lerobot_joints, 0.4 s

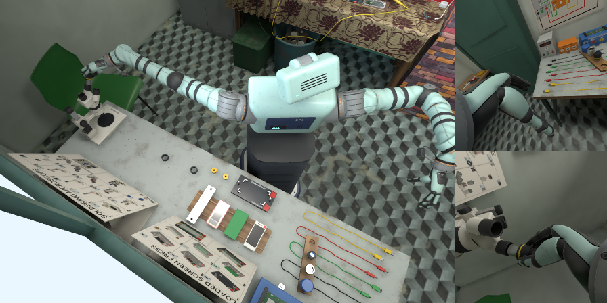R joints -43 56 121 33 103 -60 -68, -168 -915 273, 1 -74 -67, 56 -55 62, 25, tips 14 23 107, 18 61 107, 4 60 108. L joints -28 81 56 119 117 -76 49, 403 434 229, 5 -31 -95, -99 -10 -3, 81, tips 13 10 103, 18 -89 104, 3 -90 105. Torso joints 169. Base. Camera 711 -192 1159, -46 -6 -89, -2 100 -5
{"right_j1.pos": -42.8, "right_j2.pos": 56.4, "right_j3.pos": 120.6, "right_j4.pos": 33.1, "right_j5.pos": 102.9, "right_j6.pos": -59.8, "right_j7.pos": -67.8, "right_grip.pos": 30, "right_thumb_x.pos": 14.3, "right_thumb_y.pos": 23.1, "right_thumb_z.pos": 106.7, "right_index_x.pos": 18.1, "right_index_y.pos": 60.6, "right_index_z.pos": 106.8, "right_middle_x.pos": 3.6, "right_middle_y.pos": 59.9, "right_middle_z.pos": 107.6, "left_j1.pos": -28.1, "left_j2.pos": 80.6, "left_j3.pos": 55.9, "left_j4.pos": 119.0, "left_j5.pos": 116.6, "left_j6.pos": -75.7, "left_j7.pos": 48.6, "left_grip.pos": 100, "left_thumb_x.pos": 12.7, "left_thumb_y.pos": 10.3, "left_thumb_z.pos": 103.3, "left_index_x.pos": 17.8, "left_index_y.pos": -89.0, "left_index_z.pos": 104.3, "left_middle_x.pos": 3.4, "left_middle_y.pos": -89.5, "left_middle_z.pos": 105.2, "t1.pos": 169.2, "forward.pos": 0.0, "left.pos": 0.0, "turn_left.pos": 0.0}

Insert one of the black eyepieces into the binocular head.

{"right_j1.pos": -41.5, "right_j2.pos": 56.7, "right_j3.pos": 119.9, "right_j4.pos": 32.9, "right_j5.pos": 102.3, "right_j6.pos": -58.8, "right_j7.pos": -68.7, "right_grip.pos": 12, "right_thumb_x.pos": 15.1, "right_thumb_y.pos": 51.1, "right_thumb_z.pos": 97.6, "right_index_x.pos": 17.3, "right_index_y.pos": 48.4, "right_index_z.pos": 104.2, "right_middle_x.pos": 4.2, "right_middle_y.pos": 46.6, "right_middle_z.pos": 103.2, "left_j1.pos": -28.1, "left_j2.pos": 80.6, "left_j3.pos": 55.9, "left_j4.pos": 119.0, "left_j5.pos": 116.6, "left_j6.pos": -75.7, "left_j7.pos": 48.6, "left_grip.pos": 100, "left_thumb_x.pos": 12.7, "left_thumb_y.pos": 10.3, "left_thumb_z.pos": 103.3, "left_index_x.pos": 17.8, "left_index_y.pos": -89.0, "left_index_z.pos": 104.3, "left_middle_x.pos": 3.4, "left_middle_y.pos": -89.5, "left_middle_z.pos": 105.2, "t1.pos": 169.2, "forward.pos": 0.0, "left.pos": 0.1, "turn_left.pos": 0.0}
